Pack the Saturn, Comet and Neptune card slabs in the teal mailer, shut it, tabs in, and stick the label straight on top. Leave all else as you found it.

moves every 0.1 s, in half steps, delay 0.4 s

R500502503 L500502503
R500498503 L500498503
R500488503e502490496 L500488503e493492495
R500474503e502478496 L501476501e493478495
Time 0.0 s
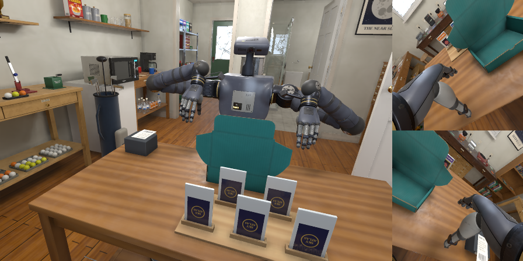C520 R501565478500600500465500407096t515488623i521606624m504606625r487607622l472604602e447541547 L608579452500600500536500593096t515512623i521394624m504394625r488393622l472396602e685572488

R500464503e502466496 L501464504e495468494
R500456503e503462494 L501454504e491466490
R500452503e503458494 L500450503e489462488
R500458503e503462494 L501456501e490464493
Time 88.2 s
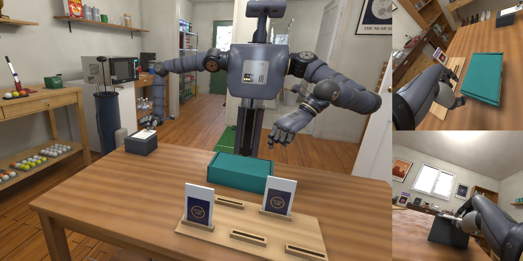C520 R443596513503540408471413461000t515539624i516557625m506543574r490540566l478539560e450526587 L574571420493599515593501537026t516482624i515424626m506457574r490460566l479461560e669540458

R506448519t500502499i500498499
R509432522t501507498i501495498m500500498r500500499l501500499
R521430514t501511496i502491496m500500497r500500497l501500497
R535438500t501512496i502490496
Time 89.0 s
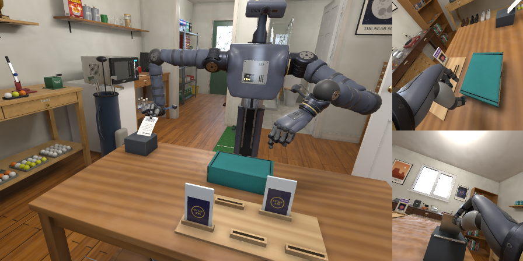C520 R448578517503540409471413461000t515543624i517554625m506544572r490540564l479539557e445505575 L574571420493599515593501537026t516482624i515424626m506457574r490460566l479461560e669540458

R586502437m500500497r500500497l500500498
R586502437i502489496m500500497l500500498
R586502440m500500497r500501497l500501498
R586502440
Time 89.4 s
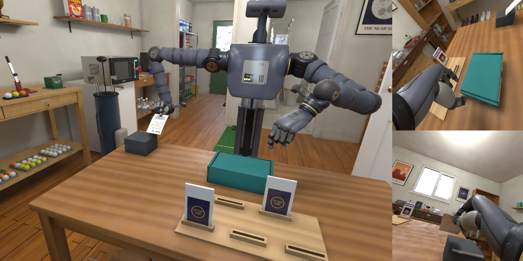C520 R464576507502540408471413461000t515543624i516554625m506544569r490540561l479539555e445507576 L574571420493599515593501537026t516482624i515424626m506457574r490460566l479461560e669540458

R586502437m500501497l500501498
R586504437
R586504437r499501499l500501499
R586504437
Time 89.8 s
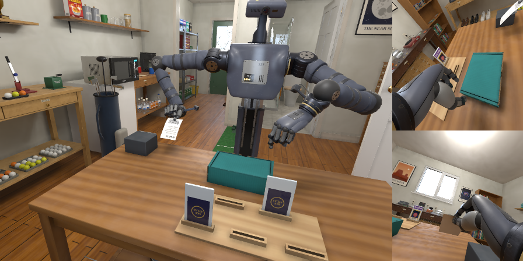C520 R483576493502540408471412461000t515543624i517553625m507544565r491541557l479540553e448523585 L574571420493599515593501537026t516482624i515424626m506457574r490460566l479461560e669540458

R588502439500500500500e559612484
R588502439r500502499
R589502437
R588504436
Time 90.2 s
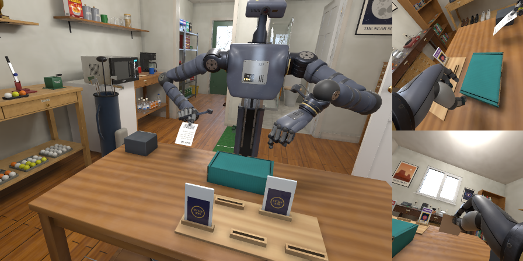C520 R501577479502540408471412461000t515543624i517553625m507545563r490542556l478541551e459548588 L574571420493599515593501537026t516482624i515424626m506457574r490460566l479461560e669540458

R588504439
R588504439
R589504437
R586504437e578552431
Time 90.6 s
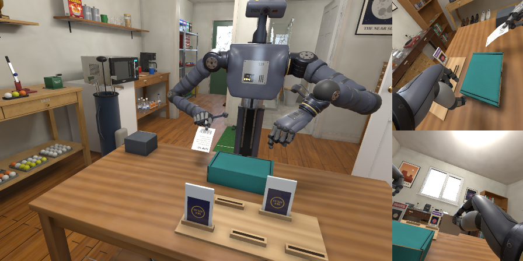C520 R519577466502539408471412462000t515543624i517553625m507545563r490543556l478541551e474570581 L574571420493599515593501537026t516482624i515424626m506457574r490460566l479461560e669540458

R582502441e572540434
R574502448e568530441
R557502461 Le501494499
R536500475
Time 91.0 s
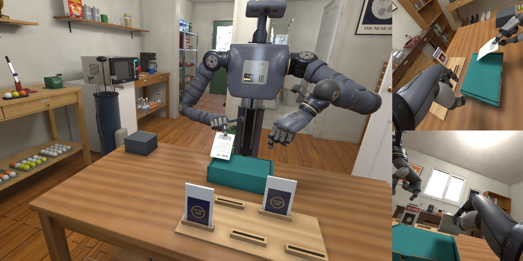C520 R537577452502540408471412462000t515543624i517553625m507545563r490543556l478541551e492584567 L574571420493599515593501537026t516482624i515424626m506457574r490460566l479461560e669540458

R517500489t501509497i501492497
R506500497t501505498i500495498
Rt501504499i500496499m500500502r500499502l500500501
Rl501500502
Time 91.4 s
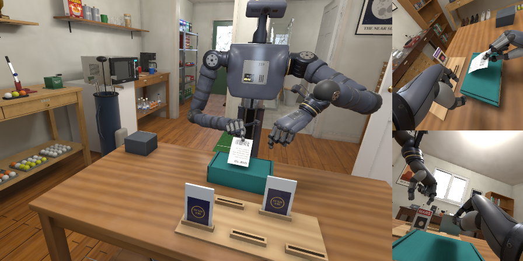C520 R550578443502540408471412461000t515543624i517553625m507545563r490543556l478541551e503589557 L574571420493599515593501537026t516482624i515424626m506457574r490460566l479461560e669539457

Rm500499503r500499503l501499502 L499502501
R500508500500502500500 L486508505501500499500
R504516502499506499500 L470518511
R505524506500506497500 L450532516502502496500
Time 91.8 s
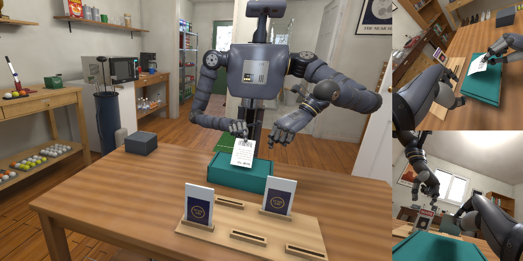C520 R551578443502540408471412461000t515542624i516554625m507545564r490542557l478541552e504589557 L574571420493599515593501537026t516482624i515424626m506457574r490460566l479461560e669539457

R505528509502506496500 L437542520502502496500
R505530512506504497500 L431546523502502496500
R505530514509500498500 L432546524502502496500
R507528513509500498500 L438548524
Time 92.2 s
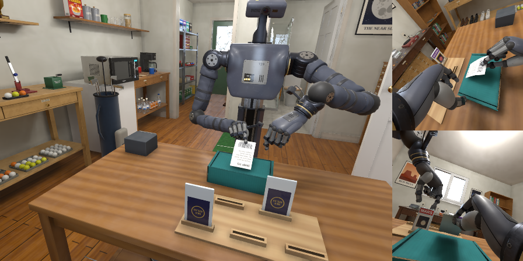C520 R551580443500539408469413463000t515542625i516554626m507544566r490542559l479540553e505589557 L570574422494598516593500537026t516482624i515424626m506457574r490460566l479461560e667540457

R505528512507500496500 L447550522
R504530507507500496500 L460548518
R501530504509500498500 L468542513
R500522503507500499500 L481534509
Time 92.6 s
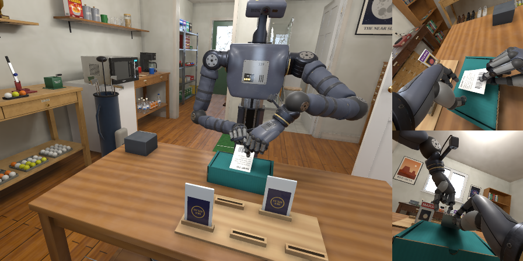C520 R552587446499544410466415459000t515542625i516554626m507544566r490542559l479540553e508590560 L554585428497598518594496535026t516482624i515424626m506457574r490460566l479461560e652546454

R500512503504500499500 L491526502
R500506500 L497520500
R500502500 L501520501e500500500
L504522502t499500500
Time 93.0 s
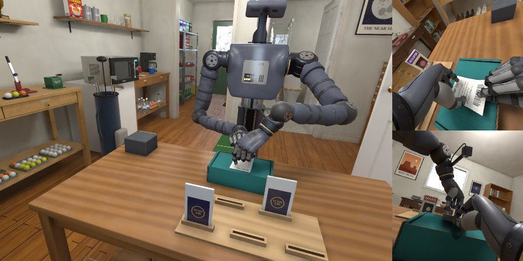C520 R553593447500548413465418455000t515542625i516554626m507544566r490542559l479540553e509590561 L547594431498598518594496535026t516482624i515424626m506457574r490460566l479461560e647550455

Rt501504499i501497499 L504522502500500500500i499497500
Rt500501500i500499500 L506524503498500507500
R500496497t500499500i500501500 L508526503497500511500t499500500i499496500
R500494497t500498500i499503500 L507526502497500508500i500496500
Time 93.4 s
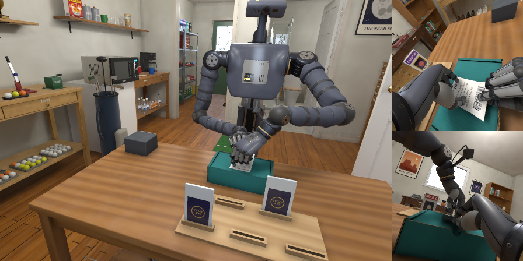C520 R553594447500549413464419454000t515542625i516554626m507544566r490542559l479540553e509590562 L546595431496598517594498535025t516482624i515426625m506457574r490460566l479461560e646551456

R500492497t501498500i500504500 L504528502498500504500i500499500
R497492497t501497499i499505500 Li500501500
R499494496t502493499i499507500m500499503r500499503l500500502 Lt498500501
R500494497t502493498m500500505r500498503
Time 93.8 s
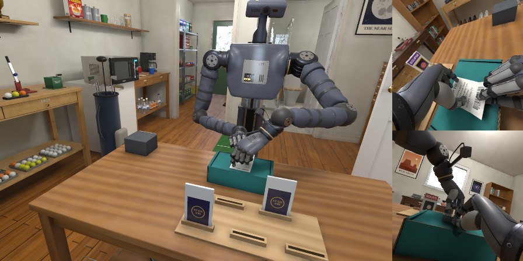C520 R553594447500549413464419454000t514539625i516554625m507544566r490542559l479540553e509590561 L547596431489598514593505535026t516482624i515423625m506457574r490460566l479461560e649553457

R500494500t502494498m500500505r500498504
R501494504m500500505r500499503l500500502 Lt497500501
R504496510t503501499m500500502
R508496517m500500502r500500502
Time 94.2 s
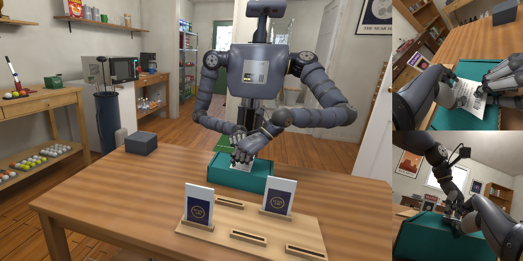C520 R553593447500550413464419454007t513530625i515561625m507543569r490541561l479540555e509590561 L546596431489598514593505535027t516482624i515424625m506457574r490460566l479461560e649553457

R510494526t504505499r500500502l500500502 Lt496499501
R511494536t504505499e493498522
R509492546t504499499i500506500 Lt491496500
R495488554t504497499i500507500l500499501 Lt488493500
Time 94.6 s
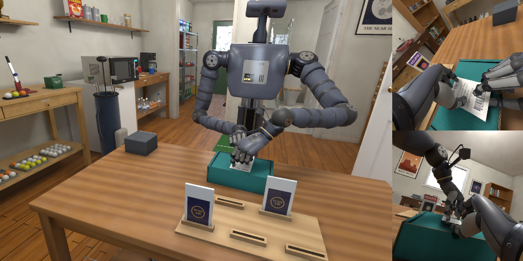C520 R553593448500549413464419454012t513526624i515563626m507543573r490540564l478540557e509590562 L546595431489598514593505536028t517484624i515424625m506457574r490460566l479461560e649553457

R482482557l501499501 Lt484490500
R477482551t500500499 Lt482489499
R476490530t498500501 Lt481488499
R486498508t497500501 Lt482488498
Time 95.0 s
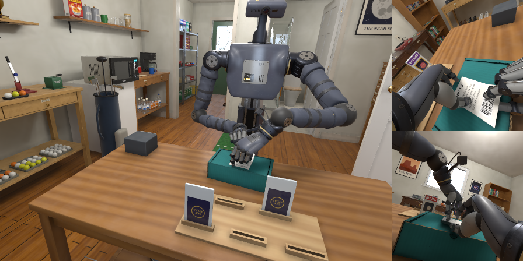C520 R554592456500549413464419454016t517524624i515567625m507543574r490540566l478540558e507589568 L546596432489598516593504536034t527489625i515424625m506457574r490460566l479461560e649553457

L506528489t481487498
Lt480486497
Lt479485497
Lt479486496
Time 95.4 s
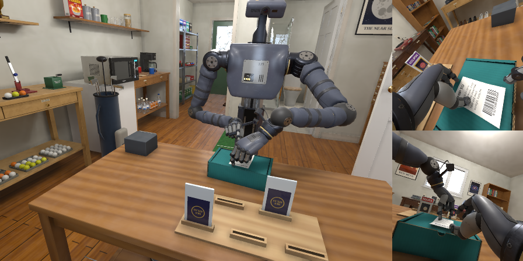C520 R550588464501549413464419454017t516524624i515569626m507543574r490540566l479539559e502587575 L546596432489598516593504536032t525488625i515424625m506457574r490460566l479461560e649553458

Lt480488496
hold
R496506490
Lt490497499
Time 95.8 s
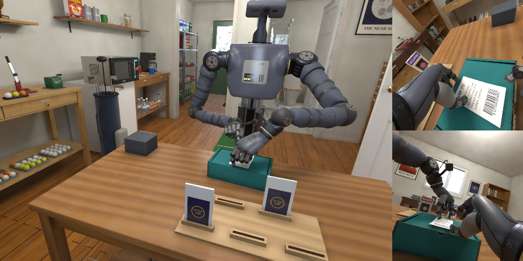C520 R550588464501549413464419454017t515524624i515569626m507543574r490540566l479539559e502587575 L546595432489598515593505536025t516481624i515424625m506457574r490460566l479461560e649553457

R498504491 Lt492500500
Lt493503501
Lt497506502
Lt499508502
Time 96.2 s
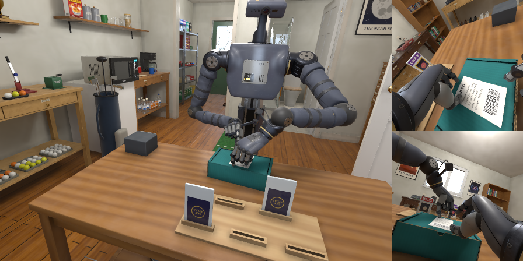C520 R550589464500549413464419454017t515524624i515569626m507543574r490540566l479539559e502587575 L546596432489598514593505536017t506473621i515424625m506457574r490460566l479461560e650553458

R489498500t500491500i500508500 L504524499t501510503
R471488507t500483500i500517500 L504516502t502512503
R448476518t500481500i500519500 L504504504t501514503
R427462527e428464528 L505490509t503516503
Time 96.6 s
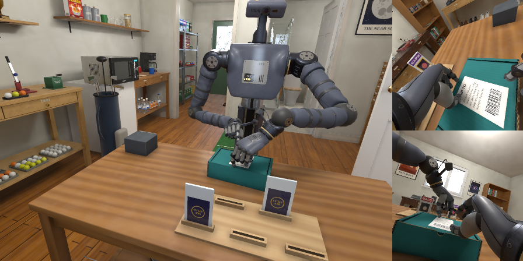C520 R550589463500549413464419454017t515524624i515569626m507543574r490540566l479539559e502587575 L546595431489598514593506536016t506472622i515424625m506457574r490460566l479461560e650553458

R412456532 L508482523503502497500t505515502
R407456529i500501500 L511480544503506494500t506505500
R414460525 L513490559505508490500t505497499
R430468521 L516502562505506487500t503494499
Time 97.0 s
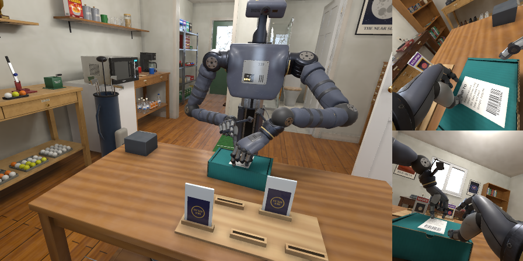C520 R539584467501550413464419453044t515506624i515588626m507543574r490540566l479539559e493582579 L547595432489598514593505535027t508482625i515424625m506457574r490460566l479461560e651553457

R454480512 L513510550505504490500
R480492505 L509518530502504496500t501498500
R496498501 L502522511t501499500
L501522501
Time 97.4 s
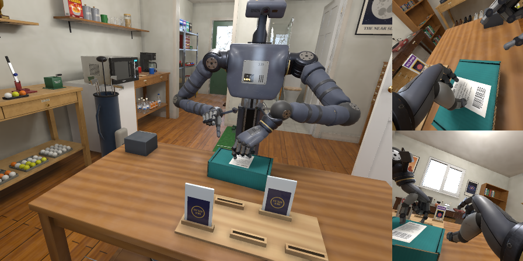C520 R523576472501550413464419453047t515504624i515589626m507543574r490540566l479539559e479572585 L549592441495598517595499532030t513486625i515424625m506457574r490460566l479461560e652552457

L500518500
L503518500
L504518502500500500500i500499501
L506518500500500506500
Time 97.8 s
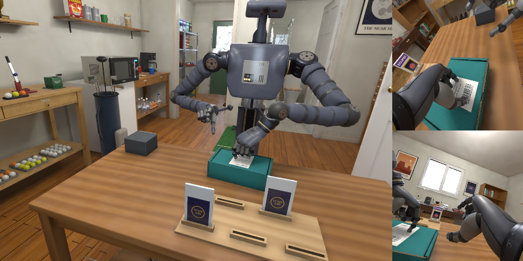C520 R519574474501549413464419454047t515504624i515589626m507543574r490540566l479539559e473566587 L551596447498598517595497530026t515482624i515425625m506457574r490460566l479461560e653554459

L507516502500500508500i500498501
L506516503498500510500
L504514502498500507500
L503508500
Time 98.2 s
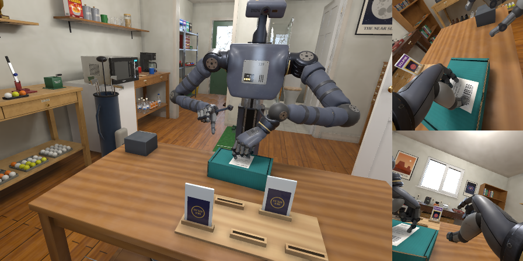C520 R519574474501549413464419454047t515504624i515589626m507543574r490540566l479539559e473567587 L551596446494599516595501530026t515482624i515426625m506457574r490460566l479461560e655554460

L503496500t500502501
L506476497i500501500
L522454491t500510501i500492500
L546442485500500500500t500513500i500487500
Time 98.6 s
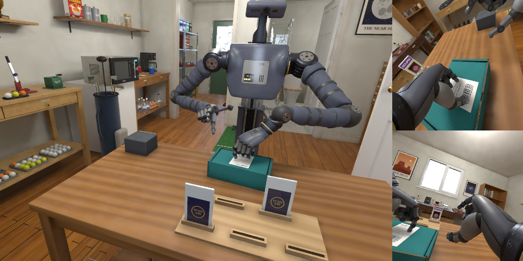C520 R519574474501549413464419454047t515504624i515589626m507543574r490540566l479539559e473567587 L551596447490598515595506530025t515481624i515424626m506457574r490460566l479461560e658555461

R500500500 L567440479500500497500
L579438476502500496500
L582440474502500496500
L583440472502500496500e560446510
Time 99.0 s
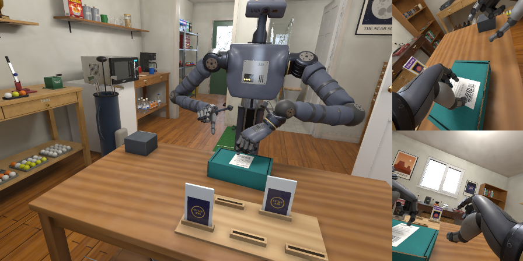C520 R519574474501549413464419454047t515504624i515589626m507543574r490540566l479539559e473567587 L556588445490598515595506530037t515489625i515417626m506457574r490460566l479461560e662551460

L575448478
L557458483503500497500
L534474490
L513490493
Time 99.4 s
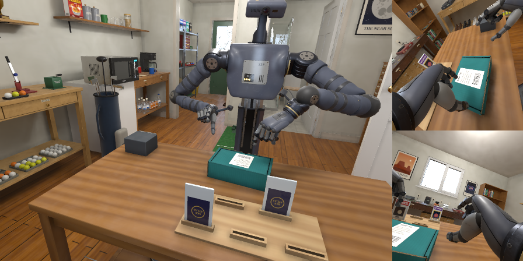C520 R519574473501549413464419454047t515504624i515589626m507543574r490540566l479539559e473567586 L574575439492599515595503530046t515496625i515411626m506457574r490460566l479461560e676541462

hold
hold
L500500500
hold
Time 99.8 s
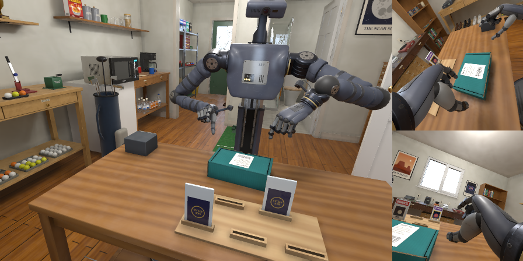C520 R519574473501549413464419454047t515504624i515589626m507543574r490540566l479539559e473567587 L582568436493598516595501530046t515496625i515411626m506457574r490460566l479461560e681536464

hold
R501498504
R503498506
hold
R500500503
hold
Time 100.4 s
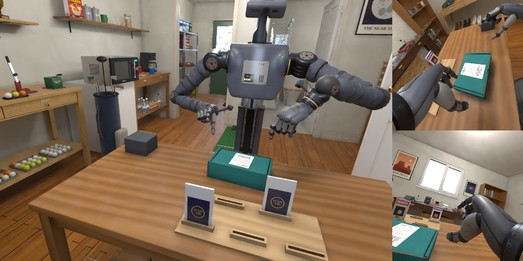C520 R519574473501549413464419454047t515504624i515589626m507543574r490540566l479539559e473567586 L582568436494598517595501530046t515496625i515411626m506457574r490460566l479461560e681536464

hold
hold
hold
hold
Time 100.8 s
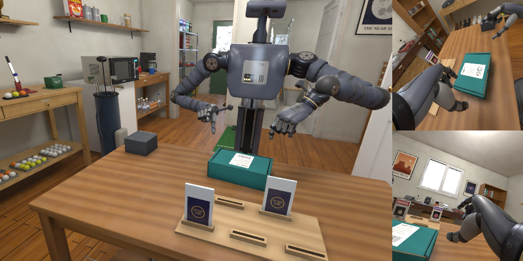C520 R519574474501549413464419454047t515504624i515589626m507543574r490540566l479539559e473566587 L582568436494598517595501530046t515496625i515411626m506457574r490460566l479461560e681536464

hold
hold
hold
hold
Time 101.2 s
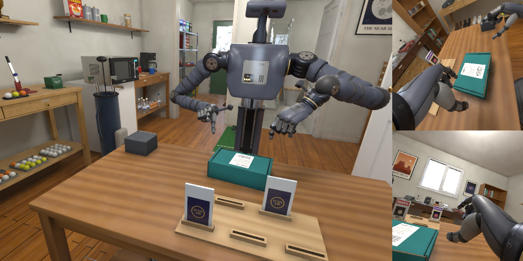C520 R519574474501549413464419454047t515504624i515589626m507543574r490540566l479539559e473566587 L582568436494598517595501530046t515496625i515411626m506457574r490460566l479461560e681536464

hold
hold
hold
hold
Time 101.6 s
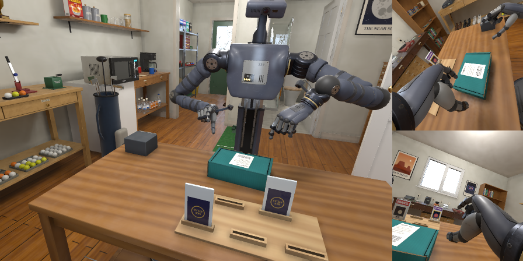C520 R519574474501549413464419454047t515504624i515589626m507543574r490540566l479539559e473566587 L582568436494598517595501530046t515496625i515411626m506457574r490460566l479461560e681536464

done
